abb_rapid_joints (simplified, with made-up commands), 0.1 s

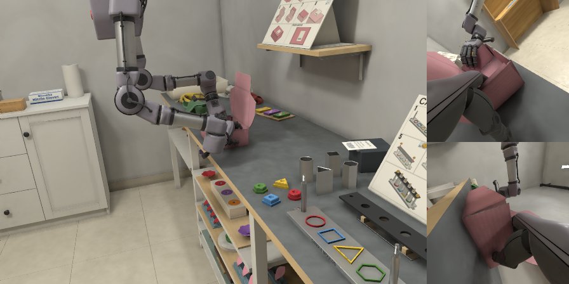R joints -12 11 84 104 -58 -141, 382 -123 836, 67 43 -60, -1 82 58, 19, tips 11 36 124, 22 69 124, 5 70 125, -13 75 122, -34 73 109. L joints -4 -8 94 30 -87 -96, 355 115 816, 10 -2 -99, 4 100 -2, 96, tips 15 12 123, 25 -101 126, 5 -107 125, -16 -106 122, -39 -101 104. Torso joints 598. Base. Camera 49 -1466 1318, 17 93 -33, 98 -21 -8
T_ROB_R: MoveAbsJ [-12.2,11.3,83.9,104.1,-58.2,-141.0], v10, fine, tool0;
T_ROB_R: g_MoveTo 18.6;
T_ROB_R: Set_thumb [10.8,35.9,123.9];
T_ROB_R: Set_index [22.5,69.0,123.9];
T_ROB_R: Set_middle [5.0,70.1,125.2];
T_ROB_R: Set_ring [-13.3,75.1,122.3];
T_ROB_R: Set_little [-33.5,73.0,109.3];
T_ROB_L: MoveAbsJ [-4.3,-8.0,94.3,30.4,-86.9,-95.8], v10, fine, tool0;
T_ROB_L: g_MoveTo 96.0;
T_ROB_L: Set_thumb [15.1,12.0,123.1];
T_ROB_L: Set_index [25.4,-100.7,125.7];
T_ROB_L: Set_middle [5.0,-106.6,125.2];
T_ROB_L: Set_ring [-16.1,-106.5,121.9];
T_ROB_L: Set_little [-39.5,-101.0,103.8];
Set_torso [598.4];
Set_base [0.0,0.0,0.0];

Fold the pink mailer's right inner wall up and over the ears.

T_ROB_R: MoveAbsJ [-12.6,10.9,85.4,101.6,-58.4,-140.2], v100, fine, tool0;
T_ROB_R: g_MoveTo 4.5;
T_ROB_R: Set_thumb [12.8,44.9,120.9];
T_ROB_R: Set_index [22.5,68.0,123.9];
T_ROB_R: Set_middle [5.0,69.1,124.2];
T_ROB_R: Set_ring [-13.3,73.1,122.3];
T_ROB_R: Set_little [-33.0,71.3,109.3];
T_ROB_L: MoveAbsJ [-4.6,-8.8,93.6,28.0,-85.9,-96.4], v100, fine, tool0;
T_ROB_L: g_MoveTo 95.9;
T_ROB_L: Set_thumb [15.2,11.8,123.4];
T_ROB_L: Set_index [24.4,-95.5,126.9];
T_ROB_L: Set_middle [5.0,-106.0,125.4];
T_ROB_L: Set_ring [-16.2,-105.8,121.9];
T_ROB_L: Set_little [-39.8,-101.5,103.5];
Set_base [0.0,-0.1,0.0];
